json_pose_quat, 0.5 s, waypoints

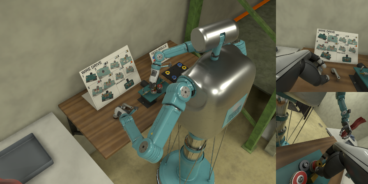R 401 18 115, 1 -1 -100, -38 92 -2, 9, tips 14 30 124, 16 65 125, 6 43 73. L 350 315 157, 26 -70 -67, -94 -35 0, 22, tips 15 -29 125, 24 -66 126, 6 -65 126. Base. Camera -483 970 1461, 50 -46 -73, -67 -74 0
{"right": {"position": [0.401, 0.018, 0.115], "rotation": [0.002, -0.195, 0.981, -0.008], "gripper": 0.009, "thumb": [0.014, 0.030, 0.124], "index": [0.016, 0.065, 0.125], "middle": [0.006, 0.043, 0.073]}, "left": {"position": [0.350, 0.315, 0.157], "rotation": [0.234, 0.749, -0.522, 0.334], "gripper": 0.022, "thumb": [0.015, -0.029, 0.125], "index": [0.024, -0.066, 0.126], "middle": [0.006, -0.065, 0.126]}, "base": [0.000, 0.000, 0.000]}

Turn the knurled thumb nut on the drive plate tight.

{"right": {"position": [0.400, 0.017, 0.116], "rotation": [0.001, 0.234, 0.972, -0.008], "gripper": 0.000, "thumb": [0.016, 0.042, 0.120], "index": [0.018, 0.050, 0.120], "middle": [0.007, 0.043, 0.067]}, "left": {"thumb": [0.015, -0.029, 0.124]}}
